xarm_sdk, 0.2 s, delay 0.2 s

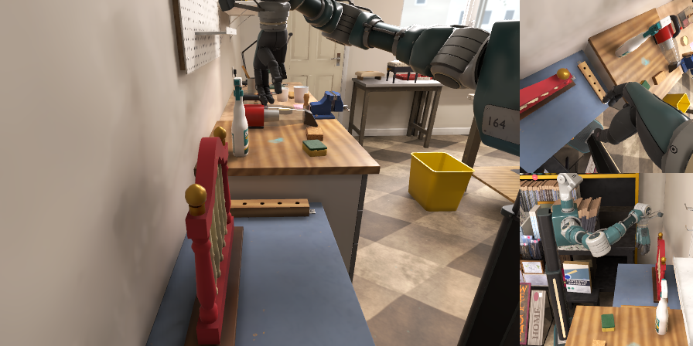R 442 -304 1172, -10 46 -88, 6 -88 -47, 56, tips 15 11 124, 24 82 125, 6 82 125, -10 40 66, -21 39 59. Base. Camera 653 389 1295, -23 -88 -41, -97 25 -1
arm.set_servo_cartesian([442.4, -304.3, 1172.0, -152.2, 3.5, 6.0])
arm.set_gripper_position(496)
arm.move_thumb(14.6, 11.0, 124.3)
arm.move_index(23.6, 81.8, 125.4)
arm.move_middle(6.0, 82.3, 125.5)
arm.move_ring(-10.0, 39.8, 66.5)
arm.move_little(-21.1, 39.4, 59.4)
base.move(0.0, 0.0, 0.0)

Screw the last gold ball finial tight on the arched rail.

arm.set_servo_cartesian([399.9, -298.9, 1183.4, -152.0, 3.9, 6.2])
arm.set_gripper_position(497)
arm.move_thumb(14.4, 10.8, 124.3)
arm.move_index(23.5, 81.7, 125.3)
arm.move_middle(6.2, 82.8, 125.2)
arm.move_ring(-10.1, 39.9, 65.8)
arm.move_little(-21.3, 39.5, 59.2)
base.move(0.0, 0.3, 0.0)
